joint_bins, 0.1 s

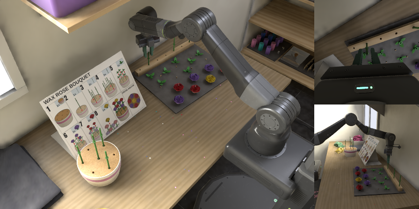R joints -1 70 36 0 75 22, 782 -54 933, 0 0 -100, -36 -93 0, 24. Torso joints 525. Base. Camera -121 824 1988, 45 -47 -76, -72 -69 0

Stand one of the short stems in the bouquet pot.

128 128 128 128 128 128 56 128 128 128 128
